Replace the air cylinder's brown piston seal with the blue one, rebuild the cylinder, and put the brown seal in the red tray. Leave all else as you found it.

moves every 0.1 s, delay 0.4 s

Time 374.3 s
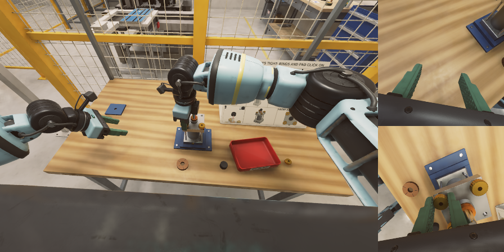C552 R502607332500600501544500590024e574548302 L438613333547577543567500426064e365563249

R500500500500555500500
R500500500500555500500
R500500500500554500500
R500500500500554500500
R500500500500555500500
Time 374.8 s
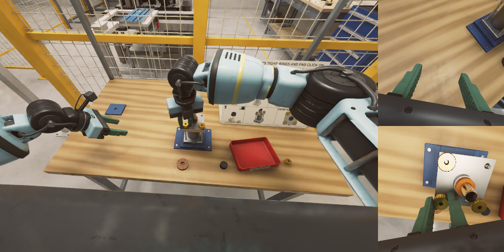C552 R502607332500600501600500506024e573548302 L438613333547577543567500426064e365563250

R500500500500555500500
R500500500500555500500
R500500500500551500500
R500500500500531500500
R500500500500511500500
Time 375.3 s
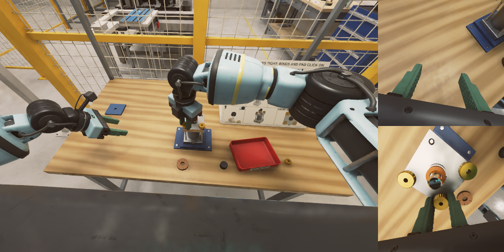C552 R502607332500600501556501417024e573549302 L438613333547577543567500426064e365563250

hold
hold
R500500500500476500510
R500500500500453500505
R500500500500446500500
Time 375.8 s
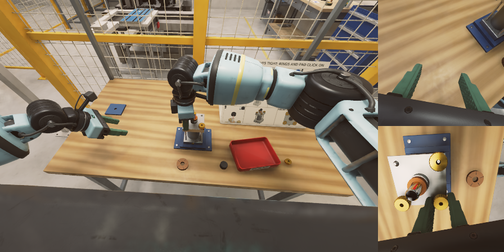C552 R502607332500600501509501400024e573549302 L438613333547577543567500426064e365563250

R500500500500446500500
R500500500500445500500
R500500500500445500500
R500500500500445500500
R500500500500445500500
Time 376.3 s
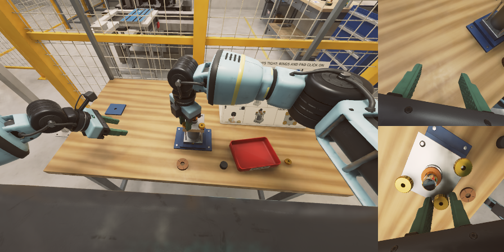C552 R502607332500600501576501435029e573549302 L438613333547577543567500426064e365563250

R500500500500446500500
R500500500500446500500
R500500500500445500500
R500500500500445500500e500496500
R500500500500446500500
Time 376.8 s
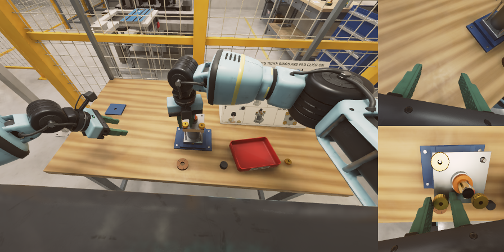C552 R502607332500600501594500533029e573549302 L438613333547577543567500426064e365563250

R500499500500445500500
R500500500499445500500
R500500500500446500500
R500501500500446500500
R500500500500445500500
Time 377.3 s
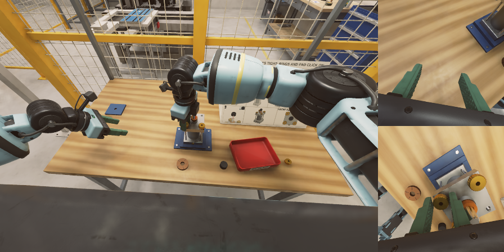C552 R502607332500600501518499598029e573547302 L438613333547577543567500426064e365563250

R500500500500445500500
R500500500500445500500
R500500500500445500500
R500500500500446500500
R500500500500446500500
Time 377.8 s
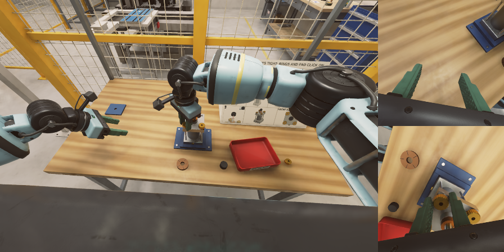C552 R502607332500600501424499565029e573548302 L438613333547577543567500426064e365563250

R501500500500445499500
R501500501500445499500
R500500501500449500487
R499500500499470500500
R500500499500495500500
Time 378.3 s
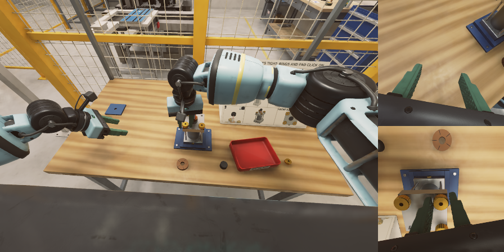C552 R502607332500600501406500467029e573548302 L438613333547577543567500426064e365563250

R500500500500523500500
R500500500500545500500
R500500500500554500500
R500500500500555500490
R500500500500554500500e500497500
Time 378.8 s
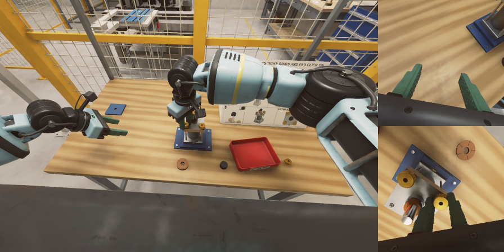C552 R502607332500600500421500438023e573548302 L438613333547577543567500426064e365563249

R500500500500554500500
R500500500500555500500
R500500500500555500500
R500500500500555500500
R500500500500555500500
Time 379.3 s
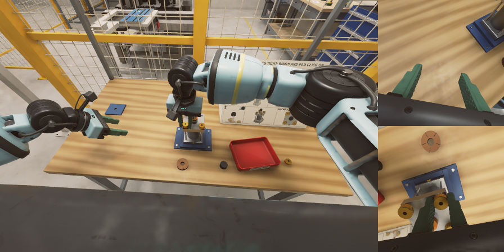C552 R502608332500600500407500536023e573547302 L438613333547577543567500426064e365563250

R500500500500555500500
R500500500500555500500
R499500500500554500500
R499500500500554500500
R500500501500555500500
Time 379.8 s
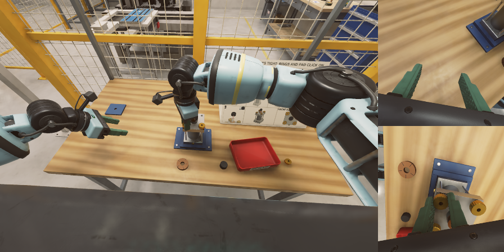C552 R502608332500600500485500599023e574548302 L438613333547577543567500426064e365563250

R500500501500555500500
R500500501500555500500
R500500501500555500500e499497501
R500500501500555500500
R500500501500555500500
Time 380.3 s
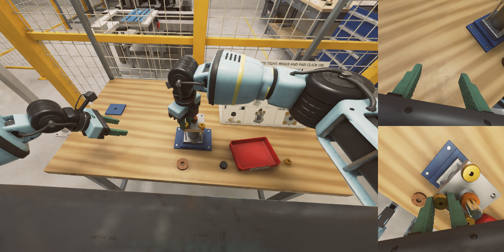C552 R502608332500600501578500562023e574549303 L438613333547577543567500426064e365564250

R500500501500555500500
R500500501500555500500
R500500501500554500500
R500500501500554500500
R500500501500555500500
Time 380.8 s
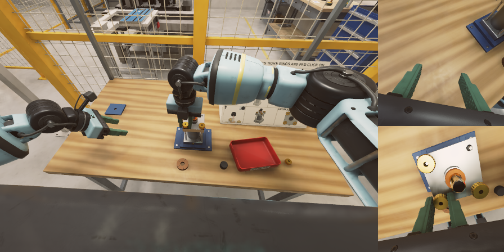C552 R502607332500600501593501463023e574548302 L438612333547577543567500426064e365563249

R501500501500551500500
R501500501500532500500
hold
hold
hold
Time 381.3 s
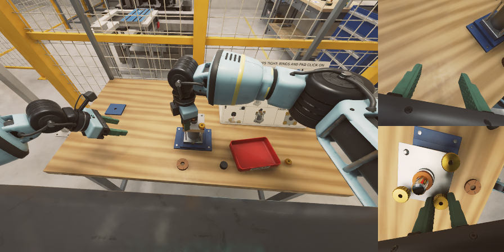C552 R502607332500600501518501402023e574549302 L438612333547577543567500426064e365563249

R501500500500477500510
R501500500500453500506
R500500500500445499500
R500500500500445499500
R499500500500446500500
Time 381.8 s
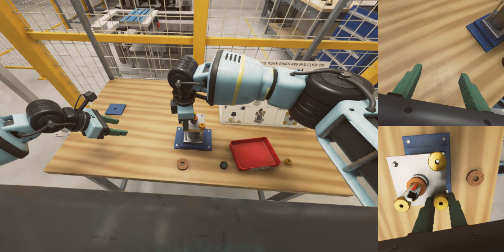C552 R502607332500600501521501402027e574549302 L438612333547577543567500426064e365563249

R500500500500446500500
R500500500500445500500
R500500500499445500500
R500500500499445500500
R500500500500445500500
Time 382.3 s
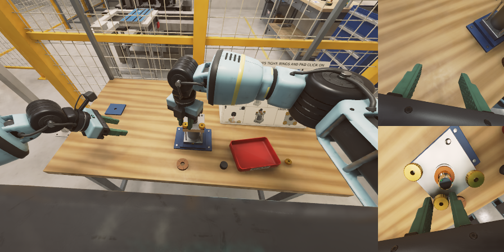C552 R502607332500600501595500469029e573548302 L438612333547577543567500426064e365563249

R500500500500446500500
R500500500500446500500
R500500500500445501500
R500500500500445501500
R500500500500445500500e499496500
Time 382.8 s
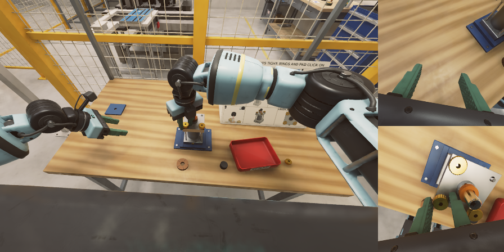C552 R502607332500600500574500567029e573548302 L438612333547577543567500426064e365563249

R500500500500446500500
R500500500500446500500
R500501500500445500500
R500500500500445500500
R500500500500445500500
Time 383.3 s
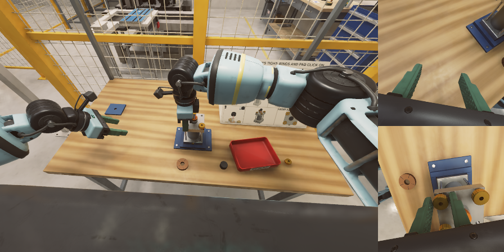C552 R502607332499600501479499598029e574547302 L438612333547577543567500426064e365563250

R500500500500445499500
R500500500500446499500
R500500500500446500500
R500500500500445500500
R500500500500445500500
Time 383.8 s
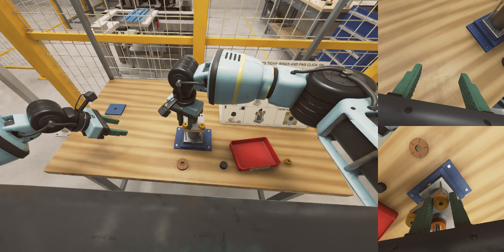C552 R502608332500600501405500530029e573548302 L438613333547577543567500426064e365563250

R500500500500450500471
R500500500500470500500
R500500500500495500500
R500500500500523500500
R500500500500544500500
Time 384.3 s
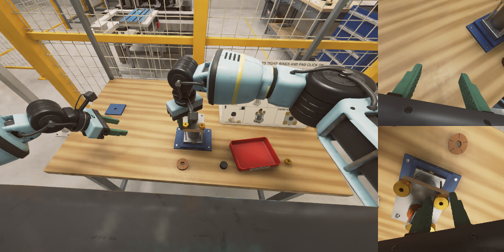C552 R502608332500600501424500435024e573548302 L438612333547577543567500426064e365563249

R500500500500553500500
R500500500500555500500
R500500500500555500500e500497500
R500500500500555500500
R500500500500555500500
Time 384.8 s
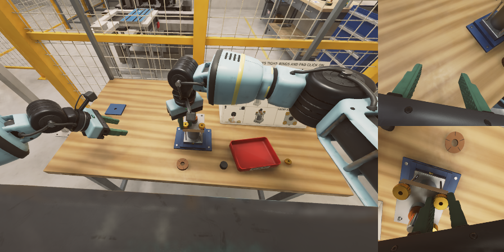C552 R502608332500600501403500477023e573548302 L438612333547577543567500426064e365563249

R500500500500555500500
R500500500500555500500
R500500500500554500500
R500500500500554500500
R500500500500555500500
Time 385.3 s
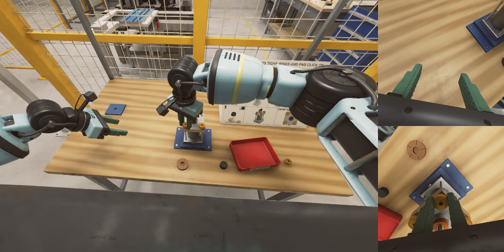C552 R502608332500600501431500573023e573547302 L438612333547577543567500426064e365563249

R500500500500555500500
R500500500500555500500
R500500501500555500500
R500500501500555500500
R500500501500555500500
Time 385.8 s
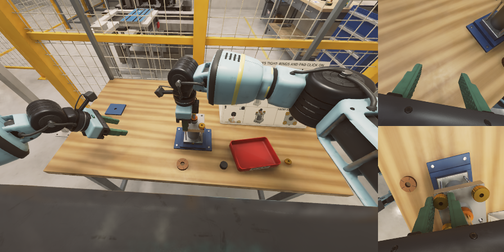C552 R502608332500600500528500596023e573548302 L438612333547577543567500426064e365563250

R500500501500555500500
R500500500501555500500e500497500
R500500500500555500500
R500500500500556500500
R500500500500557500500
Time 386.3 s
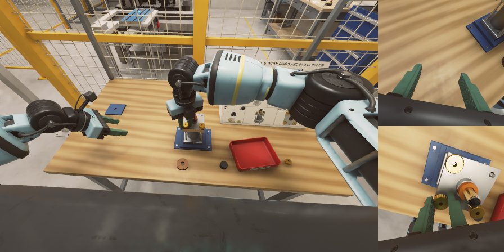C552 R502608332500600500597500524023e574549302 L438612333547577543567500426064e365563249

R500500500500557500500
R500500500500556500500
R500500500500556500500
R500500500500552500500
R500500500500533500500
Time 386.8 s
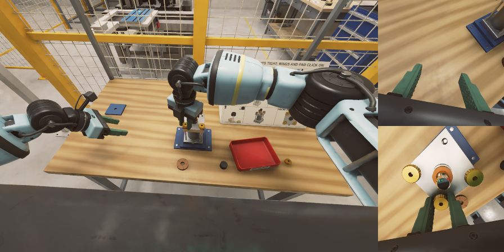C552 R502608332500600501569501428024e574549302 L438613333547577543567500426064e365563250

hold
hold
hold
R500500500500502500510
R500500500500502500508
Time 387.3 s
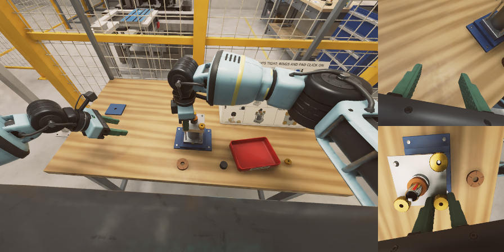C552 R502608332500600501507501400023e573549302 L438613333547577543567500426064e365563250

R500500500500501500500
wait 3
R500488500500498500500
R500475500500495500500
R500467501500491500500
R502467500500487500511
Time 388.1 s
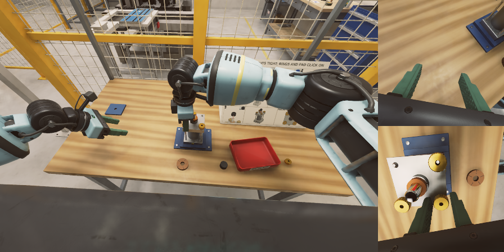C552 R502608332500600501506501400031e573549302 L438613333547577543567500426064e365563250

R515472497500483500500
R531482494500479500500
R542496491499476500500
R546508490499473500500
R547515490500471500500e546506487
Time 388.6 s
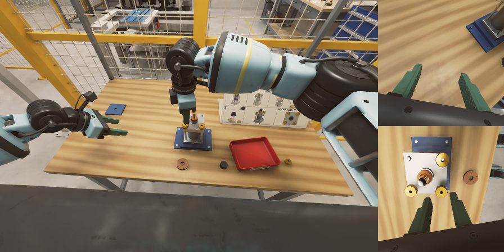C552 R503593332500600501522501403042e577541302 L438613333547577543567500426064e365563250

R547517489500469500500
R546517489499467500500
R546518490499466499500
R546519490500466500500
R546519490500465500500
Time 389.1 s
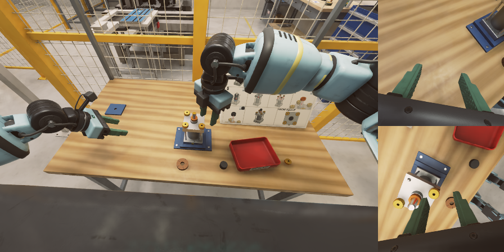C552 R527595327499600501567501426042e601543296 L438613333547577543567500426064e365563249

R546519490500465500500
R545519490500466500500
R545520490500467500500
R545519491500468500500e528502469
R545519490500470500500e525501469
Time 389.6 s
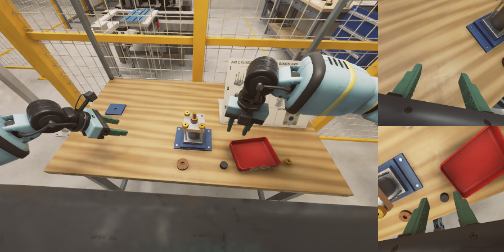C552 R553605322500600501598501482042e623549283 L438613333547577543567500426064e365563250

R545519490500472500500e523502468
R545521490500474500500
R545520491500477500500
R545520490500481499500
R544519491500485500500
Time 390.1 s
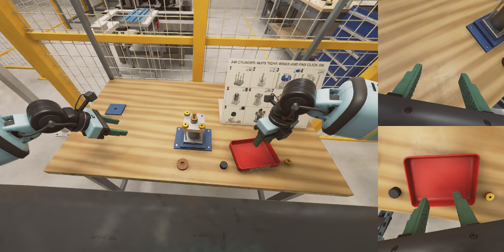C552 R578616316499600501591500541042e638551265 L438613333547577543567500426064e365563249

R537517492500490500500
R529513494500494500500
R516507497500497500500
hold
hold
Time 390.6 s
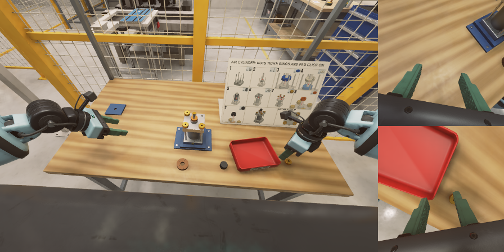C552 R603627311500600500570500571042e646552249 L438612333547577543567500426064e365563249

R499512500
R499523500
R500524500
R500518500
R500511500
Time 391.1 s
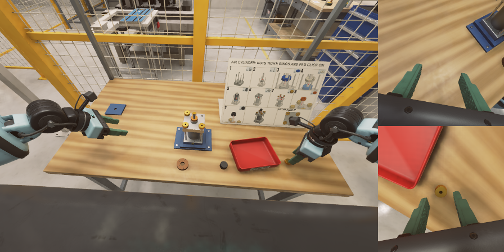C552 R609630310500600501567500574042e647553247 L438612333547577543567500426064e365563249

hold
hold
hold
R500500500500500500460
R500500500500500500460
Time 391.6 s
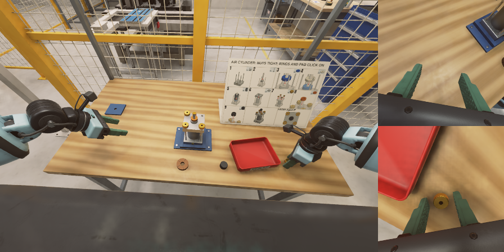C552 R609640310500600500567500574042e646556249 L438612333547577543567500426064e365563249

R500500500500500500464
hold
hold
hold
hold
hold
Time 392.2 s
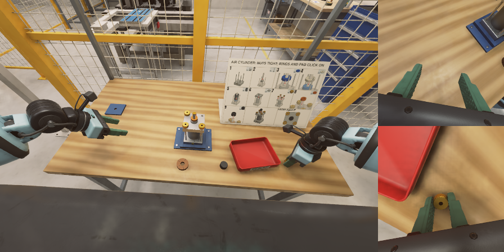C552 R609640310500600500567500574024e646556249 L438612333547577543567500426064e365563249

R500489500500497500500e501493499
R498477501500494500500
R490468504500489500500
R481465508500484500500
R471465512500479500500
R463469515500476500500
R459474517500472499500
R459476518500468499500e481491536
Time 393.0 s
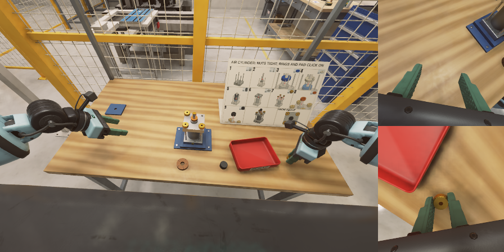C552 R605629311500600501557500582024e646552250 L438613333547577543567500426064e365564250

R459477518500466500500
R458478517500464501500
R457479517500463500500
R457479518500462500500
R456480519500461500500
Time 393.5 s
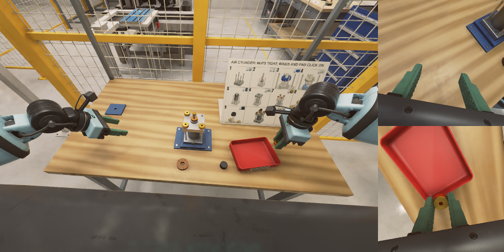C552 R585613320500600501507499600024e637548267 L438613333547577543567500426064e365563249

R457480518500461500500e466488530
R457480518500462500500
R456481518500464500500
R455483518500465501500
R456483519501467500500
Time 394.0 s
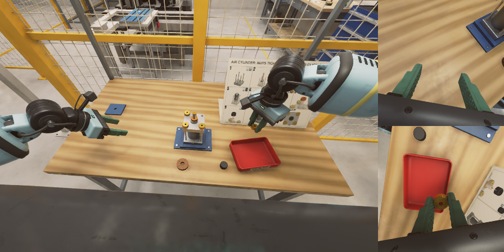C552 R560602330500600501439500579024e620543285 L438612333547577543567500426064e365563249

R455485519501470500500
R455489518500474500500
R459501517500478500500
R466513514501482500500
R481525508501487501500
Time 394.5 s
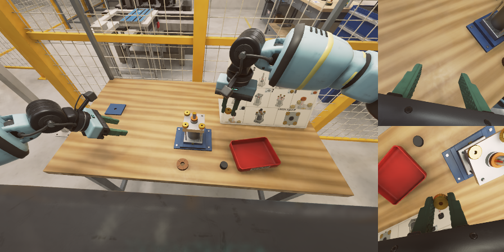C552 R536591340500600501403500524024e597539297 L438612333547577543567500426064e365563249

R495529503501492501500
R502520500
hold
R500500500500500500500
hold
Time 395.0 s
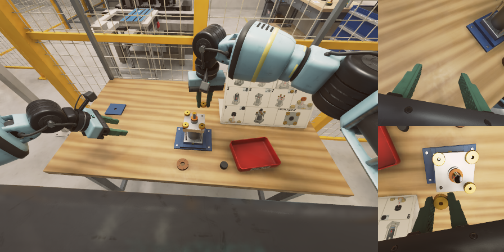C552 R519597346500600500401500489024e582544301 L438612333547577543567500426064e365563249

R500502500
R501510500
R500517500500498500500
R500516500500486500500
R500511500500474500500
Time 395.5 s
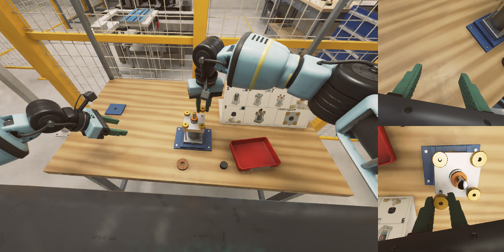C552 R519601346500600501401500488024e582545301 L438612333547577543567500426064e365563249

R500506500500469500500
R500504500500469500500
R500503500500480500500
R500503500
R500503500500498499500
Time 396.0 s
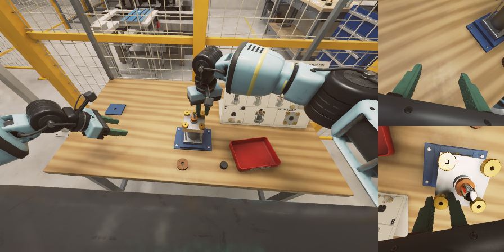C552 R519607347500600501407500463024e582548302 L438612333547577543567500426064e365563250

hold
hold
R500503500500524500500
R500503500500547500500e499498500
R500503500500554500500
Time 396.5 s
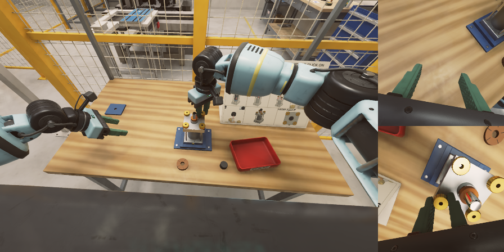C552 R519607347500600501419501441023e582548302 L438612333547577543567500426064e365563250

R500502500500555500500
R500502500500556500500
R499502500500556500500
R499502500500556500500
R499502500500556500500
